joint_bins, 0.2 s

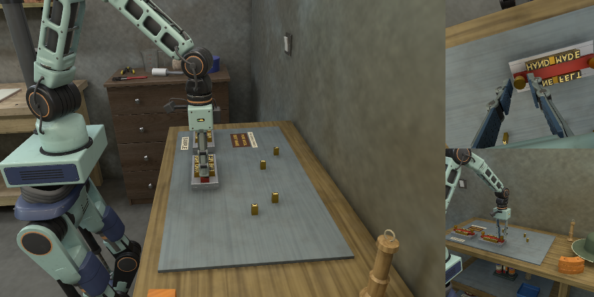R joints 26 21 9 112 -5 47 166, 446 -138 81, 0 0 -100, 0 100 0, 33. Torso joints 416. Base. Camera 460 -929 517, 5 90 -44, 100 -7 -3

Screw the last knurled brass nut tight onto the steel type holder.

129 122 129 126 129 136 120 60 128 128 128 128
